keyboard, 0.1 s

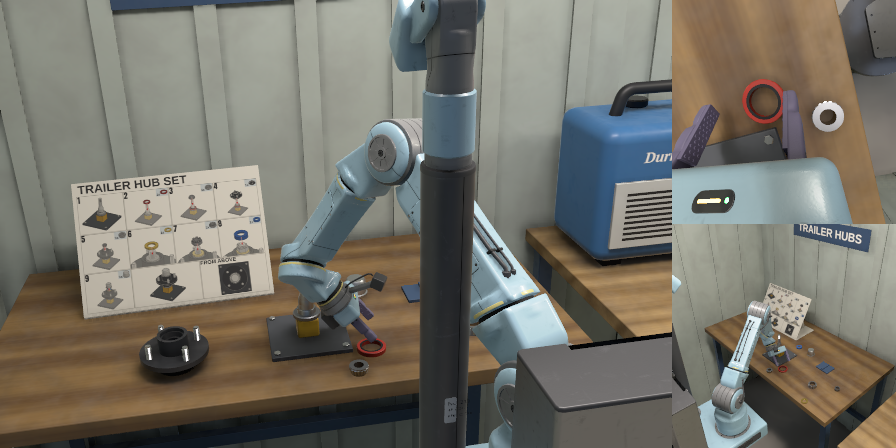R 34 734 1185, 62 79 2, 3 0 -100, 72. Base. Camera 791, -2 39 92, 100 4 0

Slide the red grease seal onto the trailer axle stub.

> f5 w1
